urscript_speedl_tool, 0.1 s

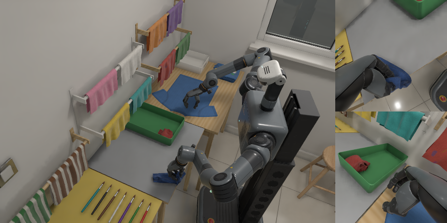R 235 1225 1363, -3 97 -26, -99 1 16, 35, tips 17 21 123, 26 73 125, 6 73 125, -15 73 121. L 151 1293 871, 38 91 -15, 84 -41 -35, 3, tips 15 -42 122, 24 -58 125, 6 -64 123, -13 -56 121. Base. Camera 1346, 5 68 73, 100 -7 0

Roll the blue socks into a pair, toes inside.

speedl(in_tool([0.000, 0.000, 0.000, 0.00, 0.00, 0.00]), a=5) # right
rq_move(160) # right
set_thumb([0.000, 0.000, 0.000]) # right
set_index([0.000, 0.000, 0.000]) # right
set_middle([0.000, 0.000, 0.000]) # right
set_ring([0.000, 0.000, 0.000]) # right
speedl(in_tool([0.005, -0.022, 0.002, -0.63, 0.05, -0.01]), a=5) # left
rq_move(255) # left
set_thumb([0.000, 0.000, 0.000]) # left
set_index([0.000, 0.000, 0.000]) # left
set_middle([0.000, 0.012, -0.002]) # left
set_ring([0.001, 0.017, 0.000]) # left
set_base([0.000, 0.000, 0.00])
